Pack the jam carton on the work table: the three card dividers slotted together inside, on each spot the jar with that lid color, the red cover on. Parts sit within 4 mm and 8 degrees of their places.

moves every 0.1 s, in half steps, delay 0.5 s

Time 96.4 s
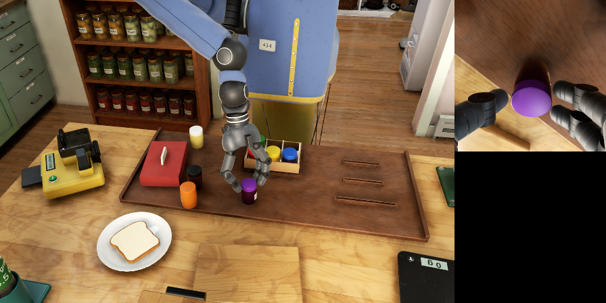C538 R508691458513595471585505553045t500465676i515533678m485533678e421563547

Rt500509497i500493498m500495498
R502494501t500508498i500495499
R504480502t500508498i500495499
R504462505m500494499
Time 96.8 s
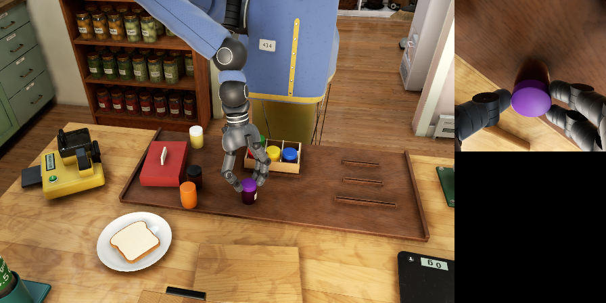C538 R508691458513595471585505553039t500468677i515530678m485529678e421563547

R506436510t500508498i500493498m500493498e499472524
R510416516t500509498e499460533
R517408533500498500500t500510497i500492498m500492498e498456539
R524414550i500492498m500491498e499456542
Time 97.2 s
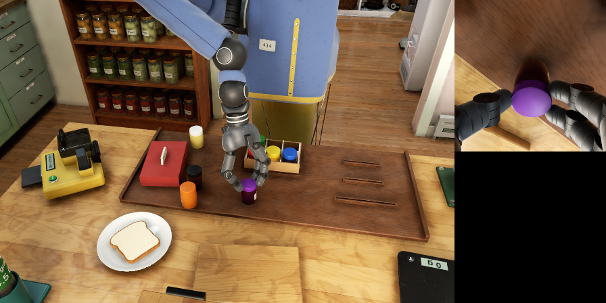C538 R508691458513595471585505553037t500469676i515529678m485529678e421563547

R535430567500498500500t500511497i500491498e498462539
R541450582502496501500e498468535
R544470590502496501500e497474528
R546486595502496501500e497480523
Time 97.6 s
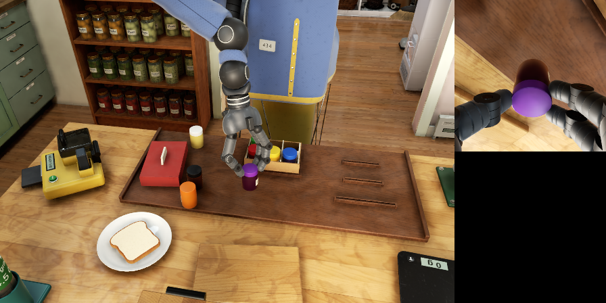C538 R509676461513595471585505553037t500470676i515529678m485529678e421557552

R547496596e500484518
R546502595503496499500e503488513
R545512588503496499500e504492505
R539528578503496499500e507498495
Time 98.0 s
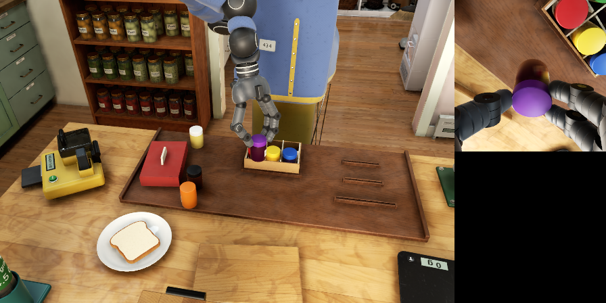C538 R518663479513595471583505555036t500470676i515529678m485528678e421546563

R527542557
R518548536500498500500
R510542516
R505528507
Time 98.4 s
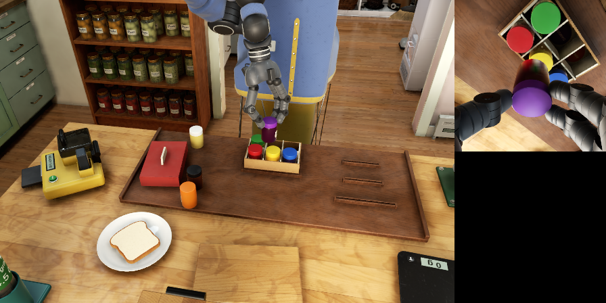C538 R526663497514595471582505557036t500470676i515529678m485528678e422542566

R503512504
R503502504
hold
hold
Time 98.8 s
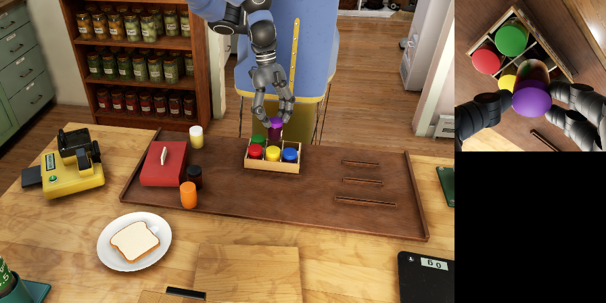C538 R531673508514595472581505558036t500470676i515529678m485528678e425543563

R503504499503500499500
R501516498503498499500e494514490
R501526498e498516486
R504534502e499522479
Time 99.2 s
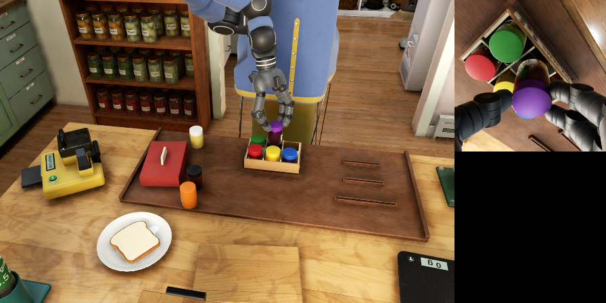C538 R531676508515595472581505558036t500470676i515529678m485528678e425545560

R503536504e498526477
R501536503e498526477
R502528501e499522479
R504522502e499518484
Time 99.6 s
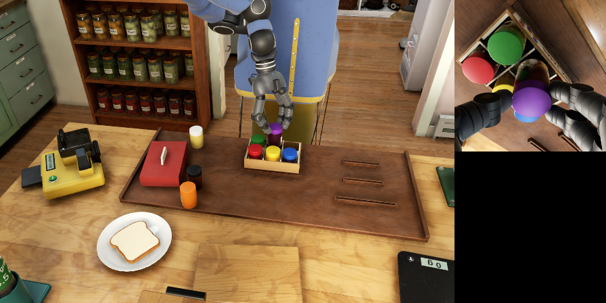C538 R531679508515595473580504559036t500470676i515529678m485528678e425547558

R504514502500500500500
R503510504
hold
R502498501
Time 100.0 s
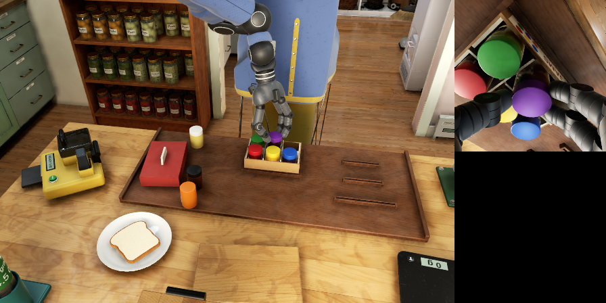C538 R531687508515595473580504559036t500470676i515529678m485528678e426550554

hold
hold
R502500501t500508498i500493498m500493498
Rt500503499i500498499m500498499
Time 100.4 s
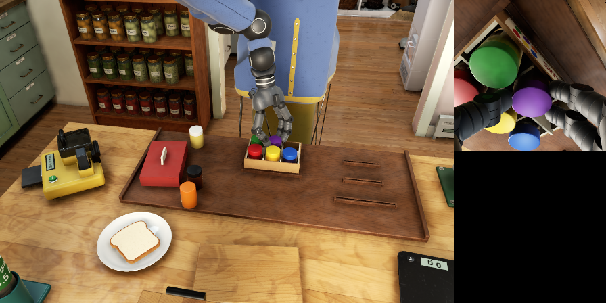C538 R531690508515595473580504559036t500470676i515529678m485528678e427553551

Rt500499500i500501500m500501500
Rt500498500i500502500m500502500
Rt500496500i500503500m500503500
Rm500502500
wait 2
R504496502t500498501
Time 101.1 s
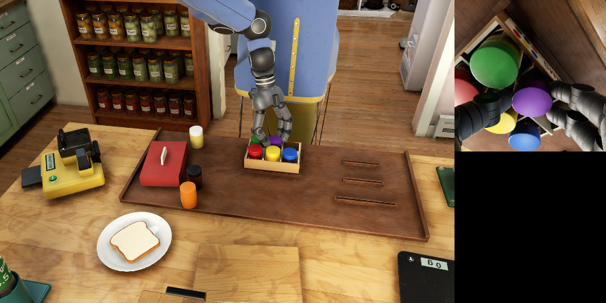C538 R531690508515595473580504559039t500469676i515531678m485530678e427553551

R504482502
R502466501m500501500
R495456497
R489454490500502500500e481482533
R476470481e476492528
R464488470500504500500
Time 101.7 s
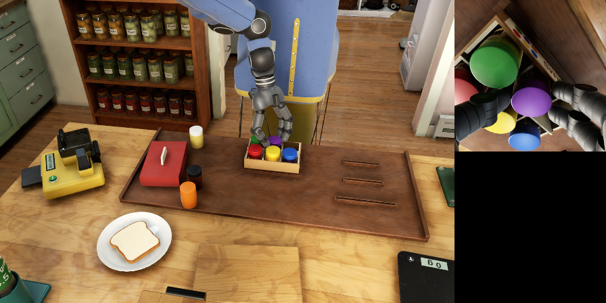C538 R531689508515595473580504559045t500465676i515533678m485532678e426552552

R445496454500504500500
R431498442500506500500
R423498440499506502500e452524523
R420498437499506502500e459520524
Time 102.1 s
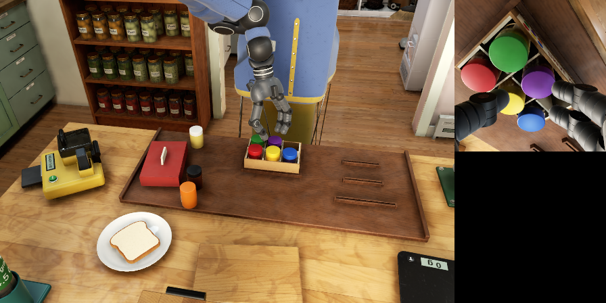C538 R528681506515595473581503558045t500465677i515533678m485533678e423549558

R420496437499508502500e460522520
R418498436497508501500e462524517
R417498435497506501500e466524514
R418498436499506502500e469524511
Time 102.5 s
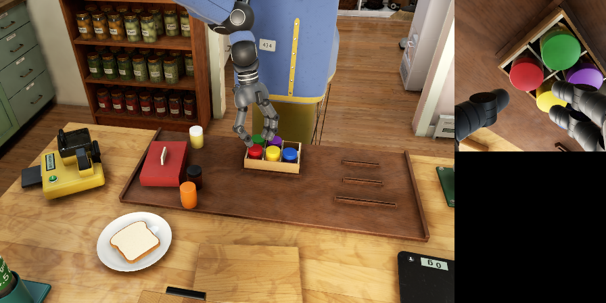C538 R515681495515595473583503556045t500465677i515533678m485533678e415553561

R419498434497508501500e476522508
R418498436496508503500e468540501
R422496437496506503500e462554496
R428498443499506502500
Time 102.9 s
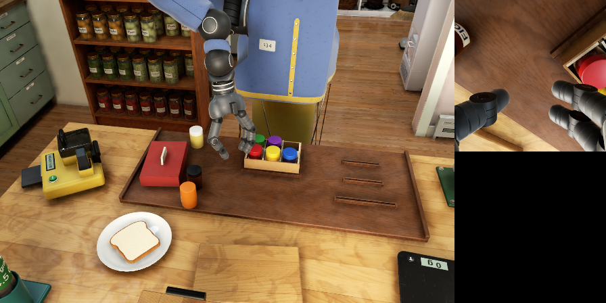C538 R497681481513595472586503552045t500465677i515533678m485533678e406557566

R440500451499506502500
R456504464497504501500
R476510481
R490516493499502502500
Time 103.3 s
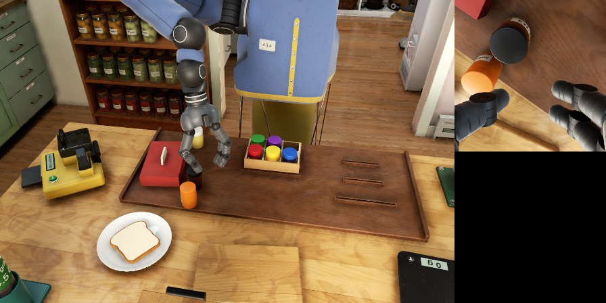C538 R478681466511595471588504547045t500465677i515533678m485533678e400563568

hold
R504502502
hold
hold
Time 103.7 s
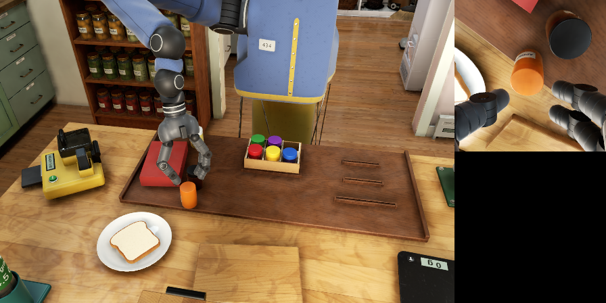C538 R465682456511595471589504545045t500465677i515533678m485533678e396569567

R502506501t500499500i500502500m500502500
R502514501
R504520502e499510493
R504520502t500499500
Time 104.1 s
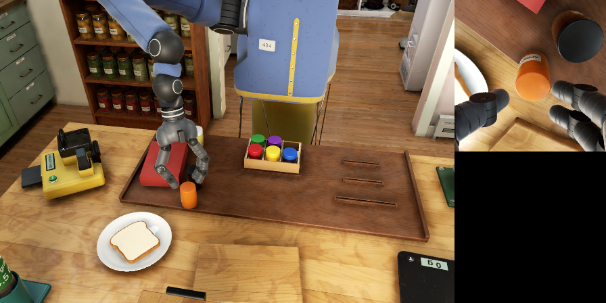C538 R464684455510595471590504544045t500465677i515533678m485533678e395571567

R504518502
R503514504
hold
R502500501
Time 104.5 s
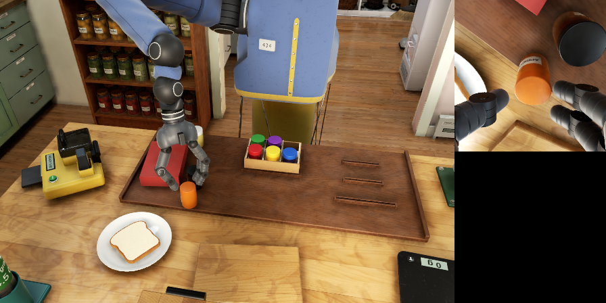C538 R464688455510595471590504544048t500464677i515535678m485535678e395572566

hold
hold
Rt500504500i500496500m500495500
Rt500505500i500495500
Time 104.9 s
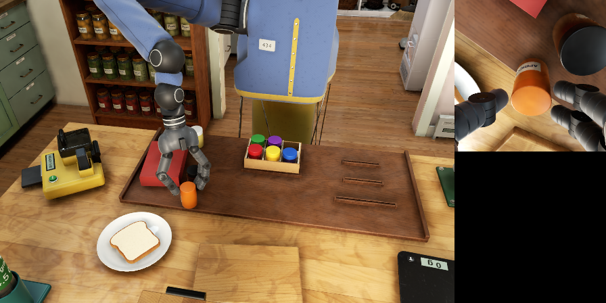C538 R465691455510595471590504544048t500464677i515535678m485535678e395573565

Rt500505500m500495500
Rt500505500i500495500m500495500
Rt500501500i500495500m500495500
Ri500499500m500499500
Rt500505499i500497499m500497499
Rt500510497i500495498m500494498
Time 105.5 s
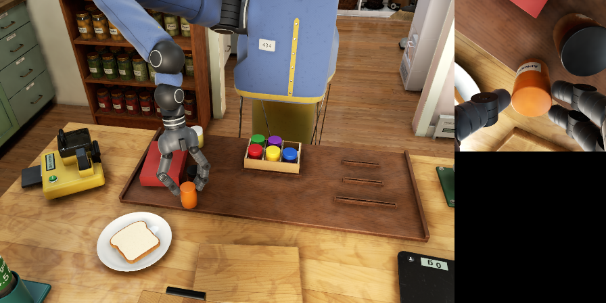C538 R465691455510595471590504544040t500468677i515531678m485530678e395574565

R501494503t500514496i500491497m500491497
R503480504
R505462503i500491498m500491498
R511438505e506474514
R520418510e511462519
R538412522499498502500e513460518
R556420535500496500500e517462515
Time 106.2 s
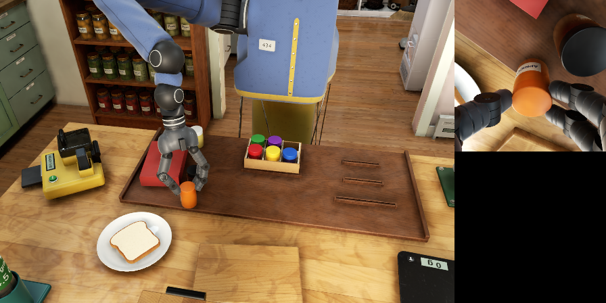C538 R464691455510595471590504544036t500470676i515529678m485528678e395574565

R572440544500494500500e520466510
R582462551502494501500e522472500
R587478554502494501500e522480491
R591488555e522484487
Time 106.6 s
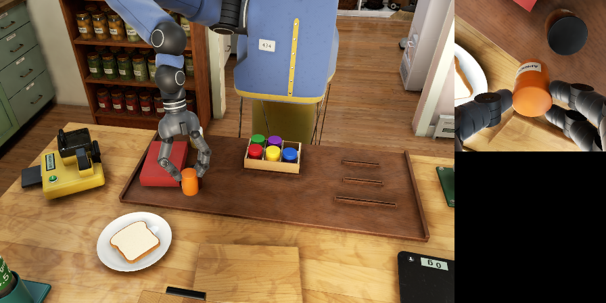C538 R467677457510595470590505544036t500470676i515529678m485528678e396567568

R591496555501494498500e525486486
R592496558501494498500
R593496559502494501500
R592496558502494501500e534484477
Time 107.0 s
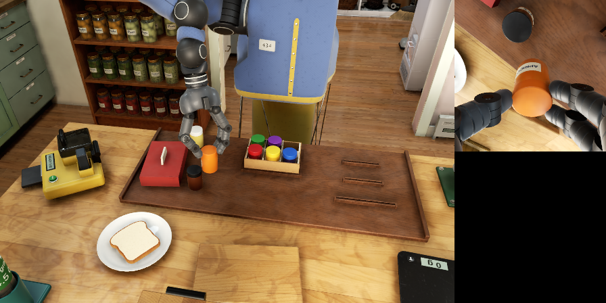C538 R483666467510595470588505548036t500470676i515529678m485528678e401559571

R592498556501494498500e538484479
R589496555501494498500e540484478
R590496557501494498500e544484475
R590498557501494498500e549486474
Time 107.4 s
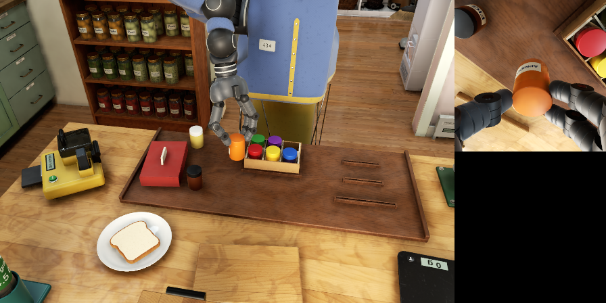C538 R505665481511595471586506551036t500470676i515529678m485528678e410553566

R585506553503494499500e550488472
R580514550503494499500
R561526538500496500500
R543536526500496500500
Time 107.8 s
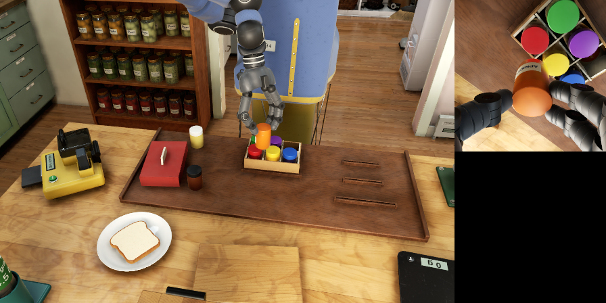C538 R523665492512595471584505554036t500470676i515529678m485528678e418549563

R524534515
R508526506
R503512504
Re496502500
